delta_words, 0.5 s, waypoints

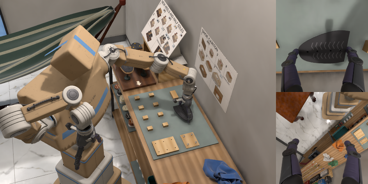R -181 1119 753, 0 100 0, 51 0 86, 126, tips 0 -74 146, 0 74 147. L 314 1581 1373, 1 100 0, -29 0 96, 126, tips 0 75 145, 0 -74 146. Base. Camera 1619, 1 72 70, 100 -1 0

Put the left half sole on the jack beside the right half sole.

R right 0t500500500i500500500 L left 48 up 57 away 31 tipaway 0 close 8t500493503i500511503 B500500500
